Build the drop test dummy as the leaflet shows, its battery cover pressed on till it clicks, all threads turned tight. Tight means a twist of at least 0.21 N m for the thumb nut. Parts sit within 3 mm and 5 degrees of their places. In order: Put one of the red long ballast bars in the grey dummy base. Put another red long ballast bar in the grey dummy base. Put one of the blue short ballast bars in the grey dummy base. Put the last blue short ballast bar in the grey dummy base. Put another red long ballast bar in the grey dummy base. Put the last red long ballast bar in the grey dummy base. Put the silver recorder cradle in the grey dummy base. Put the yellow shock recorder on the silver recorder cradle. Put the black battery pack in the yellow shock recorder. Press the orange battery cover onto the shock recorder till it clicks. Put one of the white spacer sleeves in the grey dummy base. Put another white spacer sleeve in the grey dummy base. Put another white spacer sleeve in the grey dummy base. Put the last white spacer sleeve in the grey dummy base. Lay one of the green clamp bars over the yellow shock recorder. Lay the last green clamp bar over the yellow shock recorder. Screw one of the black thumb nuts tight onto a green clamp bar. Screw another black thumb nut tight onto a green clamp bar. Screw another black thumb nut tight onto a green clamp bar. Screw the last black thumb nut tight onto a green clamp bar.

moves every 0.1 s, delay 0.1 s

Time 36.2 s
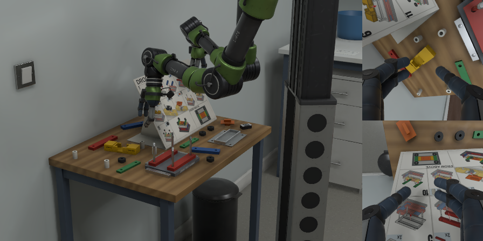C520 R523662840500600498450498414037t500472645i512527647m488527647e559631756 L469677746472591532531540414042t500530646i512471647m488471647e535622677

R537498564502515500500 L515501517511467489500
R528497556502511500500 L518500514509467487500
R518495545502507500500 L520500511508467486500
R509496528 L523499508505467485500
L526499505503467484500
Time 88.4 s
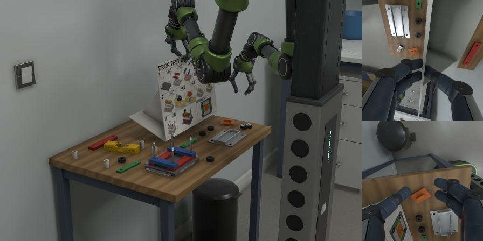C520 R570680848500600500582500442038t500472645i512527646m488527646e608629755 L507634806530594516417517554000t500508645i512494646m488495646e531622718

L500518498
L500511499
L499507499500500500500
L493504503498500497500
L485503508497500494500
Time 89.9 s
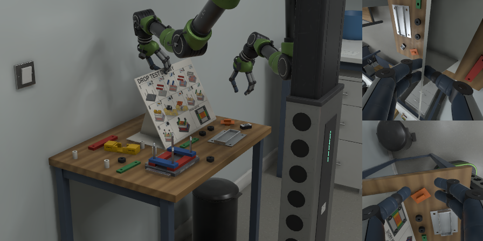C520 R570680848500600500582500442038t500472645i512527646m488527646e608629755 L485650820558581498429552548000t500508645i512494646m488494646e511603737

Lt500502500i500498500m500498500
Lt500503500i500497500m500497500
L501499498t500503500i500496500m500496500
Lt500512500i500488500m500488500
Lt500514500m500488500
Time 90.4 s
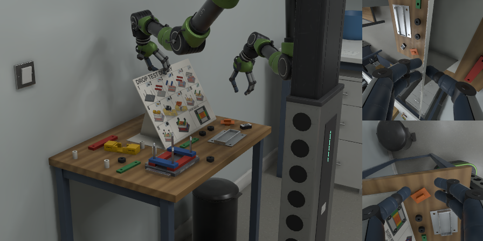C520 R570680848500600500582500442038t500472645i512527646m488527646e608629755 L484650820559581498429553548006t500513645i512490646m488490646e509601739

Lt500509500
Lt500502500i500496500
hold
hold
L497493500t500501500i500497500m500498500
L492486502500499500500
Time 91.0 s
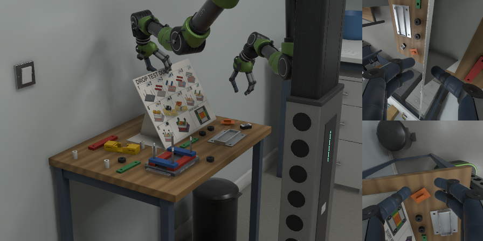C520 R570680848500600500582500442038t500472645i512527646m488527646e608629755 L484650820559581498429552548027t500523645i512479646m488479646e509601739

L487475506
L485469508
L488475506
L494485503
hold
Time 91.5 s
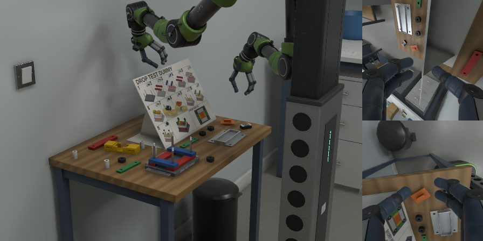C520 R570680848500600500582500442038t500472645i512527646m488527646e608629755 L479641823559581499429553547030t500524645i512477646m488477646e505595742

hold
hold
hold
L489498492501501505500t500506500i500494500m500494500
L476498485502501510500
L459502476503502516500
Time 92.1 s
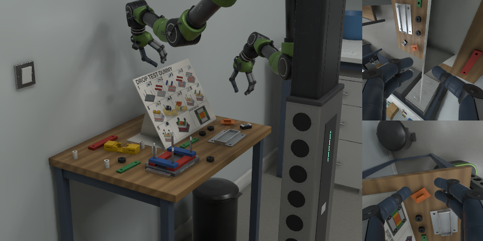C520 R570680848500600500582500442038t500472645i512527646m488527646e608629755 L479641823558581499429552547032t500525645i512476646m488476646e505595742

L448508468504503520500
L443514462504503523500m500499500
L441516458504503524500
L444517456503503524500
L446520453503502523500
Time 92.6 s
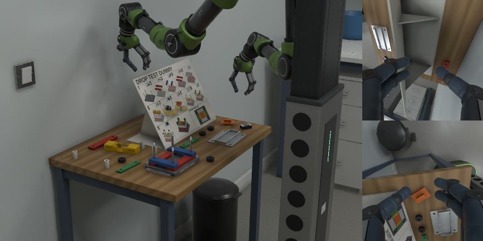C520 R570680848500600500582500442038t500472645i512527646m488527646e608629755 L458645811534594501419528552042t500530645i512471646m488472646e505603733

L451526452502502521500
L457534451502501518500
L465544454501499514500
L472553457501498511500
L478561463500496507500
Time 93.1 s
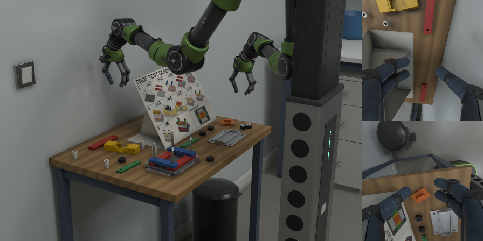C520 R570680848500600500582500442038t500472645i512527646m488527646e608629755 L437657792506600504416503554042t500530645i512471646m488471646e507614718

L482565468500496504500
L484568473500494501500
L485568476500494499500
L487559481500494499500
L490546485500496499500
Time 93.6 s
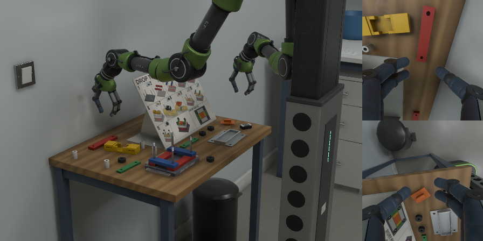C520 R570680848500600500582500442038t500472645i512527646m488527646e608629755 L428684779501600504413499549042t500530645i512471646m488471646e508618712

L494527491
hold
hold
hold
hold
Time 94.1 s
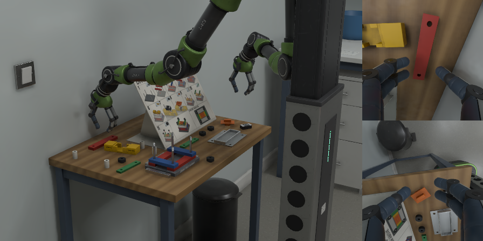C520 R570680848500600500582500442038t500472645i512527646m488527646e608629755 L425696775502600504411500546042t500530645i512471646m488471646e504616712

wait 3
L501499500
hold
L501499500
hold
hold
L500498500
R501498499e500506501 Le500506500
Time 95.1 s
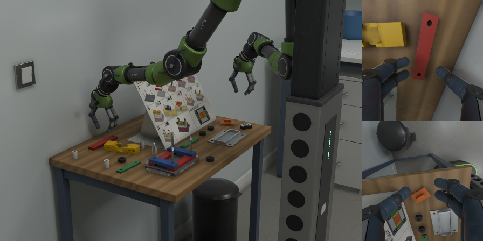C520 R570680848500600500582500442038t500472645i512527646m488527646e608629755 L425696776502600504411500546042t500530645i512471646m488471646e504616713

Re500511502 Le502513498
R501499499e500517503 Le503520497
Re499519503 L501499499e503521497
R500500500e499518504 Le503519498
Re499514503 L501500499
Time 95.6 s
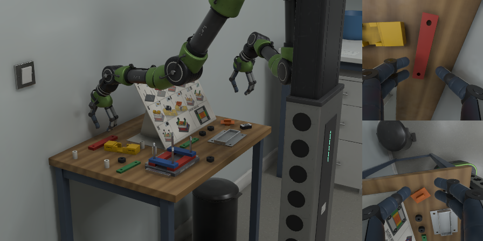C520 R570680848500600500582500442038t500472645i512527646m488527646e608634755 L425696776502600504411500546042t500530645i512471646m488471646e505621712

hold
hold
hold
L500501499
L500508498
L500517498501502500500
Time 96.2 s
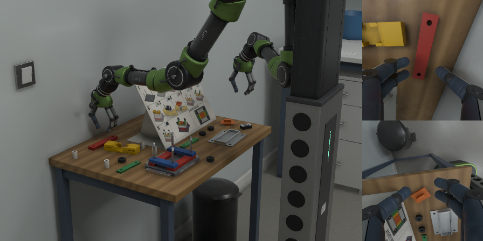C520 R570680848500600500582500442038t500472645i512527646m488527646e608637756 L425696776502600504411500546042t500530645i512471646m488471646e506625711

L500524497501503500500
L500526498501503500500
L500525498
L501522499
L501516499t500496499i500503499m500503499
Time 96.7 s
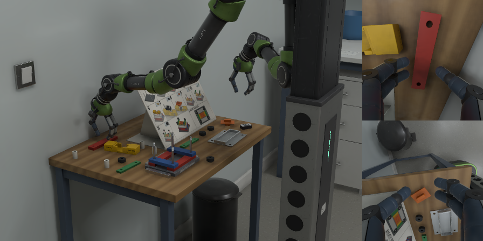C520 R570680848500600500582500442038t500472645i512527646m488527646e608637756 L425705775503600505412500548042t500530645i512471646m488471646e504623712

L501512499t500498500i500502500m500502500
Lt500495499i500504499m500504499
Lt500490498i500508499m500508499
Lt500501501i500500501m500499501
Lt500499501i500501501m500501501
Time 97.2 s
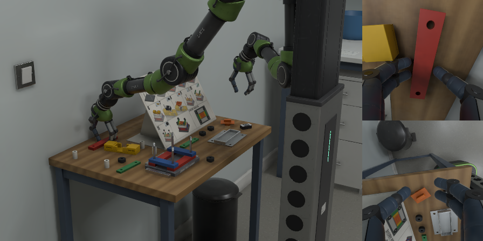C520 R570680848500600500582500442038t500472645i512527646m488527646e608637756 L425710775502600505412500548032t500524644i512475646m488476646e502621714

L501500500t500503501i500503501m500498501
hold
Li500504500
L501501499i500505500
Li500505500
Lt500495499i500504499m500504499
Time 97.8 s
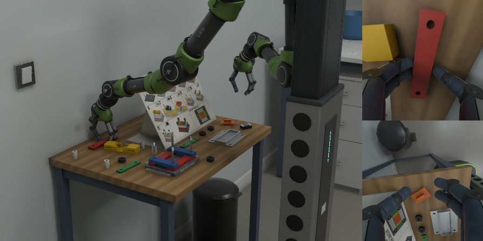C520 R570680848500600500582500442038t500472645i512527646m488527646e608637756 L425710775502600505412500548032t500526645i512478647m488475647e502621714

Lt500483494i500513496m500514496
Lt500473488i500521491m500522492
Lt500473487i500523491m500522492
Lt500473487i500524490m500523491
Lt500474488
